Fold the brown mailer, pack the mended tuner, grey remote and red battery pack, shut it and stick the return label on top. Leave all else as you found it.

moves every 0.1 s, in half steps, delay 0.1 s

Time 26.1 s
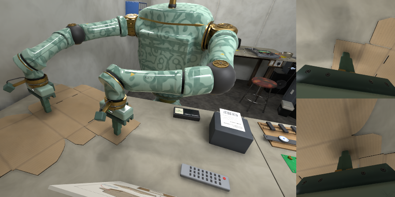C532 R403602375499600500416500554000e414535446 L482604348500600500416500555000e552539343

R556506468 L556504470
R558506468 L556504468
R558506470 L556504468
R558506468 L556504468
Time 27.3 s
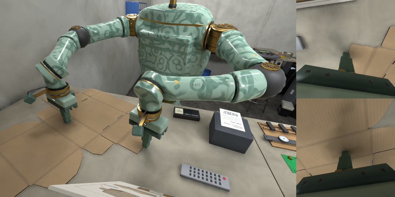C532 R429602361499600500416499554000e424536432 L507599333500600500416500554000e579537337

L437468461
L428480455
L432484458
L459490474
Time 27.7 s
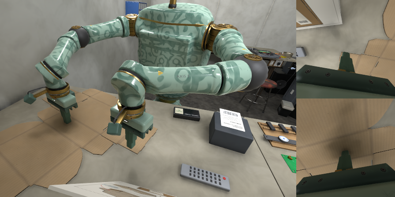C532 R430602361500600500416500554000e424536432 L494592324500600500416500554000e566533338

L485496493
hold
L500500500
hold
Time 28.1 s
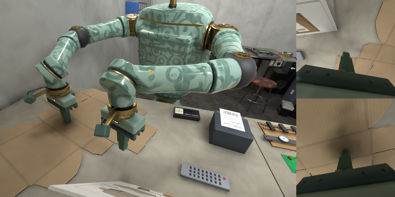C532 R430602361500600500416500554000e424536432 L490592322500600500416500554000e560532339

hold
L500500498
L498500498
L498500498
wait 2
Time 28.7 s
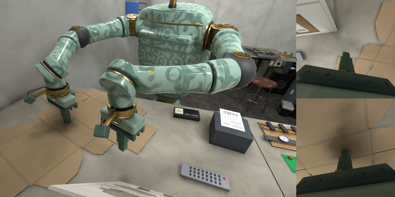C532 R430602361500600500416500554000e424536432 L490592322500600500416500554000e560533339

R486488507 L478518514500498500500
R468474515500498500500 L457538527
R449480526500496500500e478482526 L449542536500498500500
R444494529500496500500 L454538533500496500500
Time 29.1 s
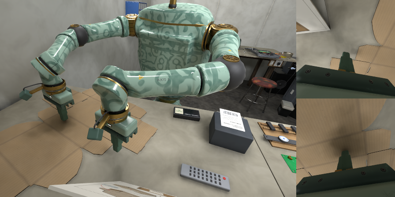C532 R425599363500600500415500553000e422535434 L484597325500600500416500553000e555535341

R463506518 L473530521
R486514507 L490522508
R500518502 L500518502
R502516500 L500514502
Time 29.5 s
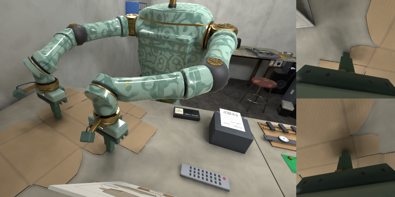C532 R418602366500600500415500552000e419534437 L479604329501600500415500552000e548539344

L495508503
R500506502 L490502506
L488500510
L488496508502500502500
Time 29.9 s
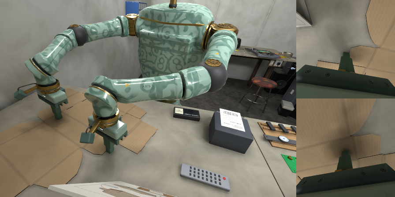C532 R418602366500600500415500552000e420535437 L478605329501600500415501552000e547540345

L488482508506500512500
L488464510512500519500
L485456511515500524500
L478452516517500526500
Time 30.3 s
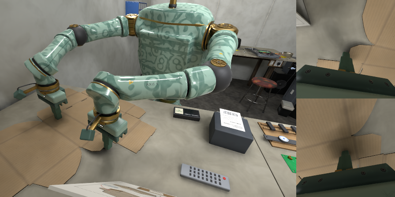C532 R418602366499600500415500552000e419535437 L476600330492600505415490552000e550539344

L464452525514502522500
L449456534509502514500
L437474541506500508500
L435498545
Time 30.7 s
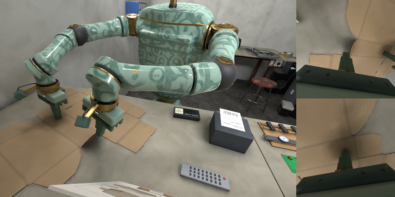C532 R418602366499600500415499552000e420535437 L468589335479597513417475551000e551537343

L437518541
R502506500 L443526536
L450540532
L459546526
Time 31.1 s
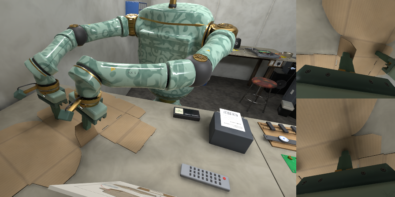C532 R418602366499600500415500552000e420535437 L455594344479597514417474550000e538538350

L476536515
L493524505
L500518500
R500502500 L500518498
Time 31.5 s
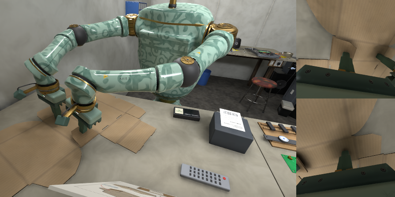C532 R418602366500600500415500552000e420535437 L450601347478597514418474550000e532542355

R490478508
R473452519 L502506498
R450460532
R433486542
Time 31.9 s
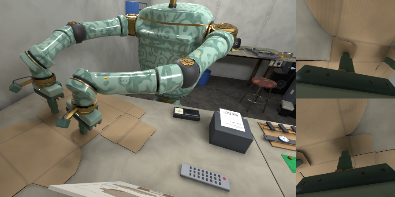C532 R414596369500600500415500552000e417533440 L450602347478597514418474550000e532543356

R424496548
R426500547
R440516540
R457530529
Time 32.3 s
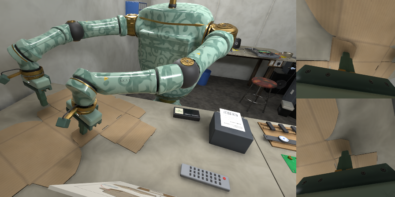C532 R397596378500600500415500552000e412532448 L450602347478597514418474550000e532543356

R478530514
R495520503500500500500
R502516500
R502516498
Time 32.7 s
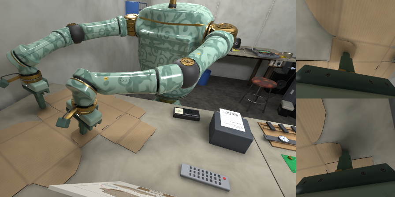C532 R393602381500600500415500552000e412536450 L450602347478597514418474550000e532543356

R505510495
R510504492
R514500491
R519496490498500498500
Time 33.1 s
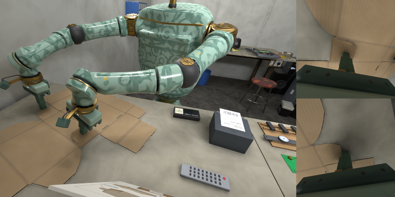C532 R393603381499600500415499552000e412536450 L450602347478597514418474551000e532543356

R517482487494500488500
R515466487488498481500
R520458486483498476500
R526454483483500474500
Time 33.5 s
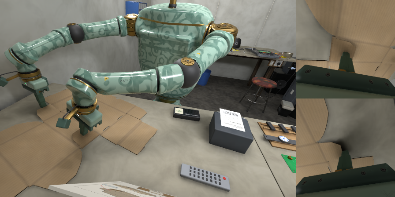C532 R395598380507600495415509552000e412535451 L451602346479597513417475550000e532542355

R541454474487500477500
R555458465489500483500
R567478458e506488483
R570502454
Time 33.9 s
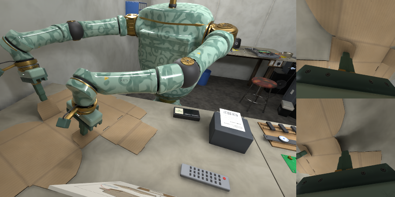C532 R403587375521597487418525551000e410533452 L451602346479597513417475550000e532542356

R563520457498498498500
R557528464
R550540470
R543544475
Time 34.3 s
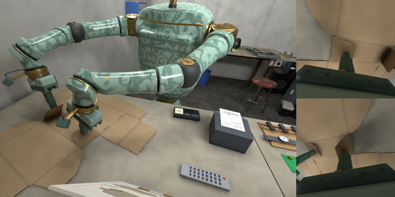C532 R417593366522597487417526550000e414534446 L451602346478597513417475550000e532542356

R524536485
R507524495
R500518500
R498516502
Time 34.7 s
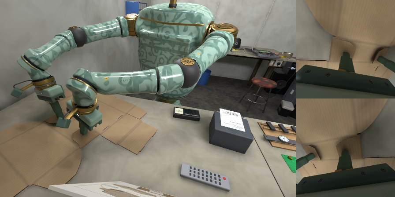C532 R422600364522597487418526550000e416538443 L451602346478597513417475550000e532542356

R498510502
hold
hold
R488478508 L509474496
R476446515 L521442488
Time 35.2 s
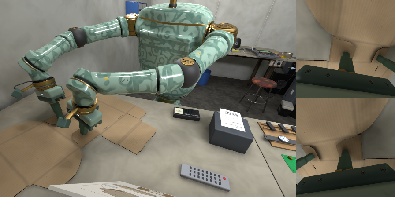C532 R422600364522596486417526550000e417539443 L451602346478597513418475550000e532542356

R469426520502500502500 L535424479498500498500
R465426527503500505500 L546424478497500495500
R471436539505500507500 L559438484495500493500
R482450551506500510500 L569456501496500491500
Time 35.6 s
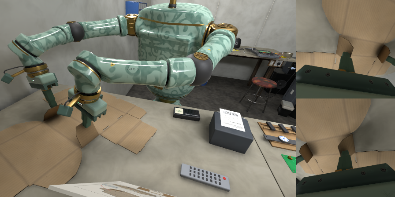C532 R415587368521597487417524550000e413532447 L457589342480597512417477551000e540536349

R515476561506500510500e476472552 L576482527496500491500
R549502566506500510500 L577504548494500490500
R563516567506500508500 L578516556496500489500
R563518567506500508500 L577516558496502489500
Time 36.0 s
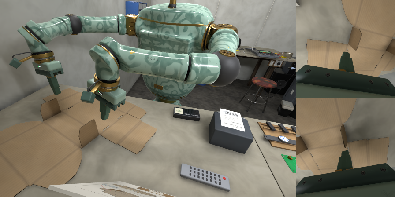C532 R418581380513599491416516551000e408526458 L473584347485599507416484551000e553532341

R563518565506500508500 L579518559496502489500
R565518566506500508500 L579518559496500489500
R565518568506500508500 L579516559496500491500
R563518567506500508500 L577516558496500491500
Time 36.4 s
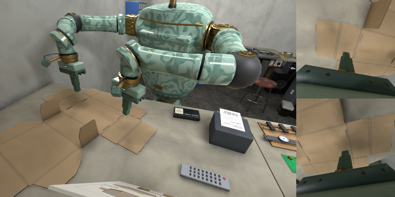C532 R431586395506600495415508552000e405525467 L490588360492600504415492552000e563531338

R565518568506500508500 L577518558496500489500
R560516563505500505500 L574516553496500489500
R538510539503500503500 L546510533497500493500
L516502512
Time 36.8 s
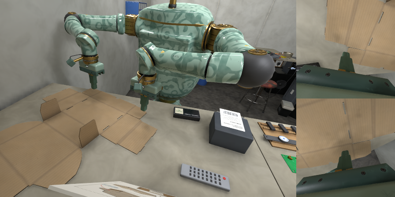C532 R444589410500600499415501552000e405525471 L506592373499600500415499552000e569529337

hold
hold
hold
hold
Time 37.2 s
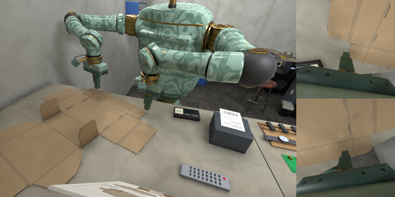C532 R446590412500600500415500552000e405525470 L508592374500600500415500552000e569529337

L502500502
R502500502
L502498502
hold
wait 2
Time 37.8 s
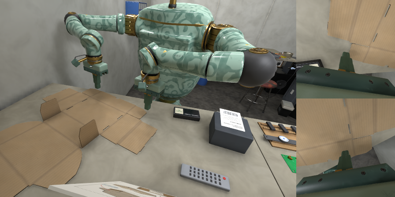C532 R446590412500600500415500552000e405525470 L508592374500600500415500552000e569529337

R501534504 L497536503
R501566506 L493568505
R499556506 L493558503
R500530502 L498530502
